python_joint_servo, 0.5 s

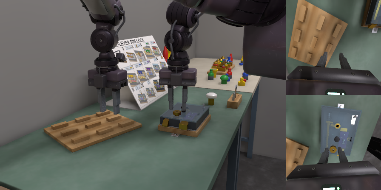R joints 102 -7 -106 97 -71 9 70, 347 104 931, 0 0 -100, -83 -56 0, 30. L joints 113 59 -123 109 -73 7 70, 446 297 942, 0 -1 -100, -93 -37 1, 39. Torso joints 748. Base. Camera -214 708 1208, 74 -61 -28, -64 -77 -2
right.servo_j([1.781, -0.116, -1.858, 1.700, -1.237, 0.163, 1.223])
right.gripper.move(0.030)
left.servo_j([1.978, 1.028, -2.155, 1.906, -1.281, 0.122, 1.216])
left.gripper.move(0.039)
torso.move(0.748)
base.move(0.000, 0.000, 0.000)

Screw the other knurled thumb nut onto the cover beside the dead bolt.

right.servo_j([1.906, 0.222, -1.967, 1.951, -1.161, 0.183, 1.141])
right.gripper.move(0.036)
left.servo_j([1.979, 1.029, -2.155, 1.907, -1.283, 0.123, 1.216])
